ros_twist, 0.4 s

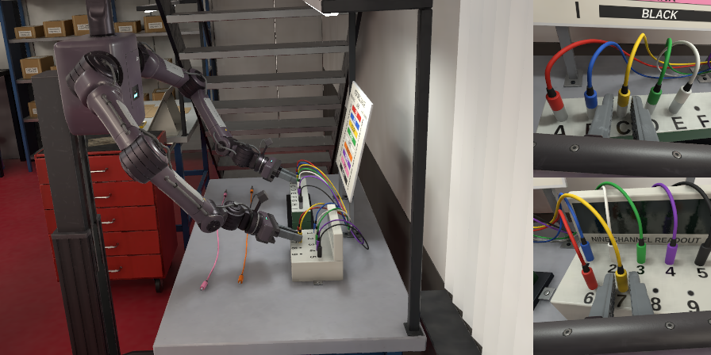R 596 -189 930, 89 16 -42, 17 -99 -1, 16. L 613 232 961, 89 -16 -42, -18 -98 1, 20. Base. Camera 549 -1727 1630, -2 95 -32, 100 1 -5

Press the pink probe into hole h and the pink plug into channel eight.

right_twist: {linear: {x: -0.022, y: -0.005, z: 0.021}, angular: {x: 0.00, y: 0.00, z: 0.00}}
right_gripper: {position: 0.027}
left_twist: {linear: {x: -0.023, y: 0.004, z: 0.021}, angular: {x: 0.00, y: 0.01, z: 0.00}}
left_gripper: {position: 0.027}
cmd_vel: {linear: {x: 0.000, y: 0.000}, angular: {z: 0.000}}
